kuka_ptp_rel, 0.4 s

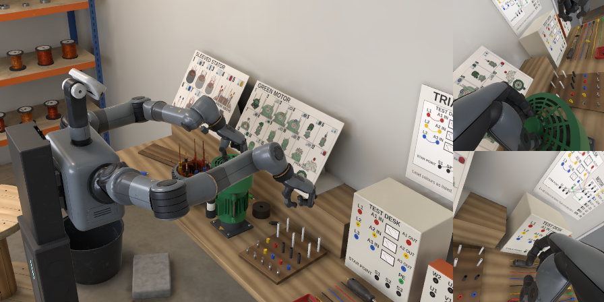R joints 119 107 -119 113 74 -62 59, 564 -475 293, -1 -1 -100, 88 -47 0, 6, tips 17 31 108, 25 62 109, 6 44 75, -13 40 66. L joints 81 33 -58 105 61 -80 52, 555 -112 289, 0 0 -100, -83 55 0, 26, tips 16 -19 123, 25 -62 125, 6 -61 124, -13 -42 57. Torso joints 610. Base. Camera -402 -1595 1292, 46 74 -48, 85 -53 0

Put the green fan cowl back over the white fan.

R: PTP_REL {A1 -0.01, A2 -0.06, A3 -0.01, A4 -0.04, A5 0.01, A6 0.01, A7 0.01}
R: GRIP(5.6)
L: PTP_REL {A1 -1.26, A2 0.00, A3 -0.90, A4 0.36, A5 -1.37, A6 0.94, A7 0.25}
L: GRIP(11.4)
